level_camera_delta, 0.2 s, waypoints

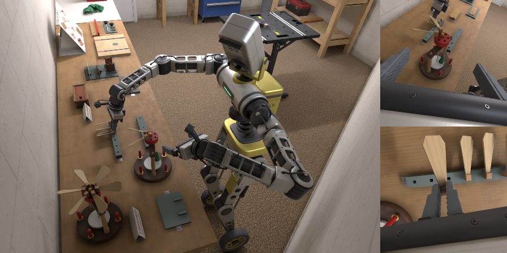R -333 982 1064, -20 98 -10, -44 0 90, 11. L -5 764 763, -56 47 68, 77 0 63, 110. Base. Camera 1101, 3 67 74, 100 -5 0

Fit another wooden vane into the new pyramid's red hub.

R519443486501475497489 L500500500 B500500500
